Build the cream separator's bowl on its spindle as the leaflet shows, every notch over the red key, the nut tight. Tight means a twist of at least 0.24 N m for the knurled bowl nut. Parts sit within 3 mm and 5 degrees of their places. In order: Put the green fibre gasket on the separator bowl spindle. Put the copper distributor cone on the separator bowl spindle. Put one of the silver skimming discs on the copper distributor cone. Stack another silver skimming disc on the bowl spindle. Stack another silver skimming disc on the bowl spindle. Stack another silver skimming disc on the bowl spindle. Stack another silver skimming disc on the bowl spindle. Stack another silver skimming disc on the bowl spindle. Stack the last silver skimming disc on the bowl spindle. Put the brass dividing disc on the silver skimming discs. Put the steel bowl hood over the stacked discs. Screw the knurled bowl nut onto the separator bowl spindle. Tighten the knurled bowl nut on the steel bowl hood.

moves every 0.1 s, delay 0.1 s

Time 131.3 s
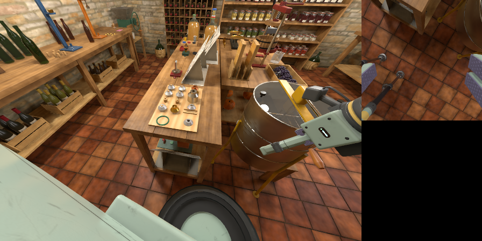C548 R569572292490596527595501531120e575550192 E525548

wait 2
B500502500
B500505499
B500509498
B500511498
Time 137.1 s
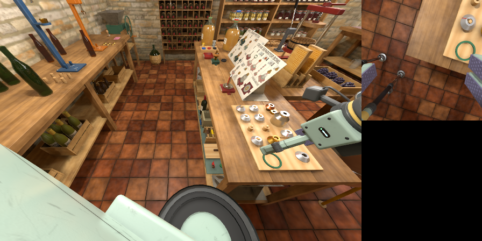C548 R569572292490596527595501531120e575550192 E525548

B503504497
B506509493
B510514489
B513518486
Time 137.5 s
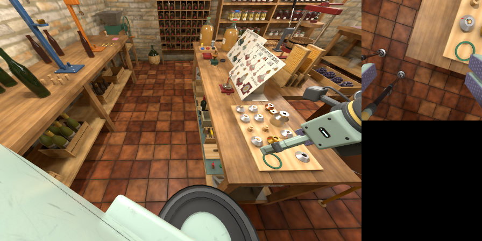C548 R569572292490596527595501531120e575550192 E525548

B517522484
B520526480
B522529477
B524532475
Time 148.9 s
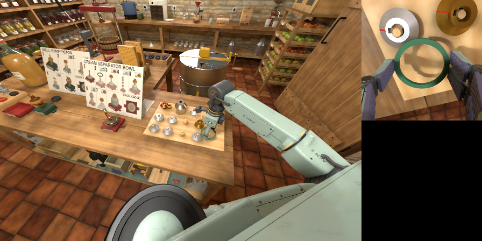C548 R535625343500600505550495587078e583571262 E478548

R447489511508504501500e494496527
R447489510509504501500e491495530
R446489510509504502500
R447489510508504502500
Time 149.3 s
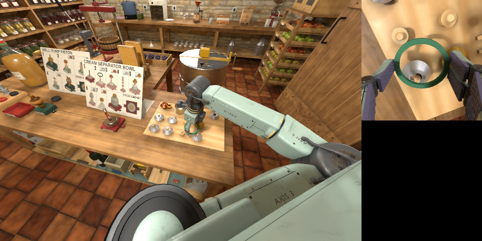C548 R510619348500598519556484582078e579567277 E478548

R447489510507504502500
R448488510505504502500
R448488510503504502500
R447489510501504502500
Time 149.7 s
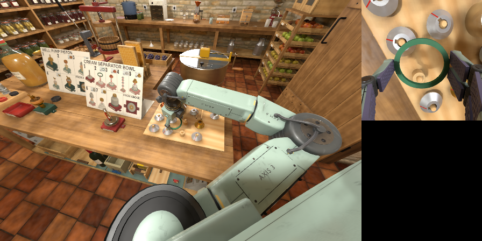C548 R491615351499597526560480577078e572562290 E478548

R446489509499504503500
R448489509498503503500
R448489509497503503500
R448489509497504503500
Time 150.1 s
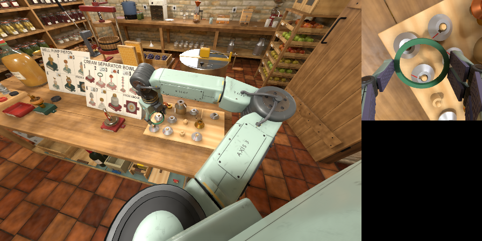C548 R466610356498597523566484574078e552556312 E478548

R447489509497504503500
R447489509497504503500
R448489509497504503500
R448489509498503503500
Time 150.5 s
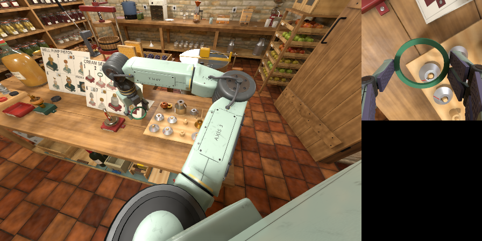C548 R443605360495598518571490570078e533552324 E478548

R448490509497503503500e453501519
R447492509496504502500
R447495510495505500500
R448497509494504498500
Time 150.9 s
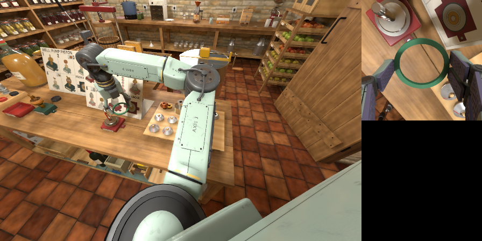C548 R421601364494599512575496566078e510552332 E478548

R450500508493504497500
R455503508493504496500
R466503506495503497500
R477502504497501498500
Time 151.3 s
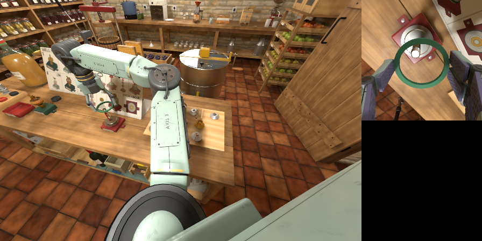C548 R403602367500600502578499562078e490553333 E478548

R490501502499500499500
R497501501
hold
hold
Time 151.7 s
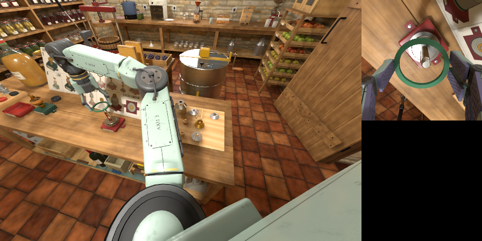C548 R399602368501600500578499562078e481554333 E478548

R504509500
R506519500500501500500
R506530500
R504537500
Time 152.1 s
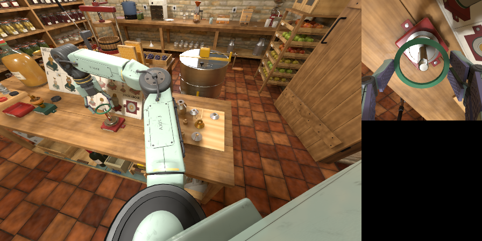C548 R401607368501600501579499561078e483556333 E478548

R502540500
R500537500
R500527500
R500518500
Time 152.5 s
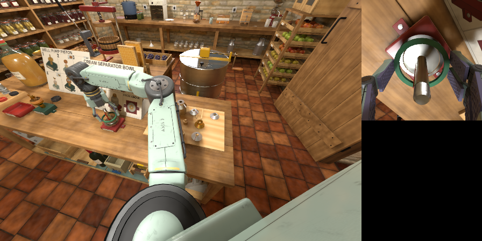C548 R402623368501600500579499561078e485563335 E478548

R500512500
R500509500
R500506500
hold
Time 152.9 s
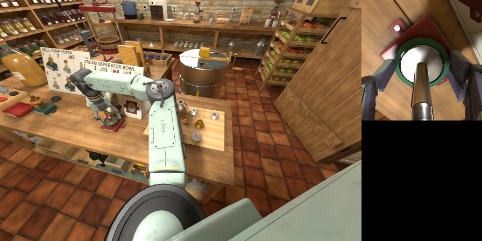C548 R402628368501600500579499561078e486566336 E478548

hold
hold
R500500500500500500510
R500500500500500500509
hold
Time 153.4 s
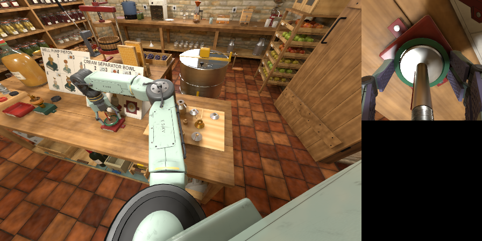C548 R402629368501600500579499561082e486567336 E478548

hold
hold
hold
R500490500
R500479500
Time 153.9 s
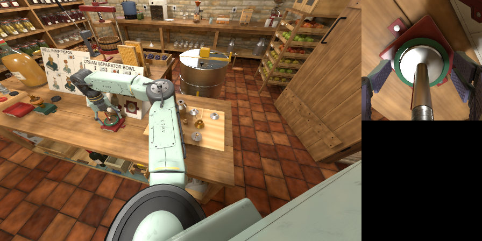C548 R402629368501600500579499561087e486567336 E478548

R500464500
R501454500500500500477
R509451501502500501500
R519456503504500502500
